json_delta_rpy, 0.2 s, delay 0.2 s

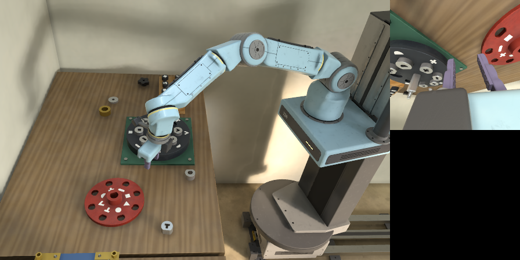R 751 109 85, 9 -9 -99, 71 71 0, 39. Camera 926 880 880, -28 -71 -65, -95 30 7

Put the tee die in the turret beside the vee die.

{"arm": {"position": {"x": 2.1, "y": 56.0, "z": -0.8}, "rotation": {"roll": -2.1, "pitch": -2.2, "yaw": 5.9}}}
